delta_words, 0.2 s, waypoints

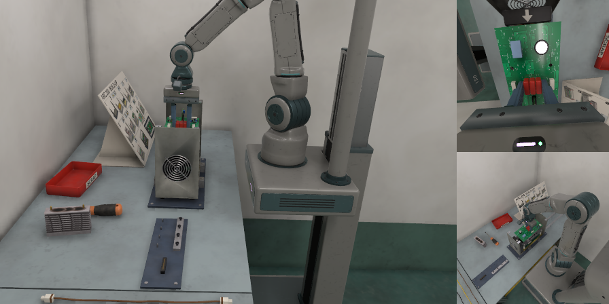R -130 431 1288, 0 100 0, -100 0 -4, 35. Base. Camera 639, 2 38 93, 100 -6 0

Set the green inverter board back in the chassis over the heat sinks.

R down 5 tipaway 0 close 6 B500500500
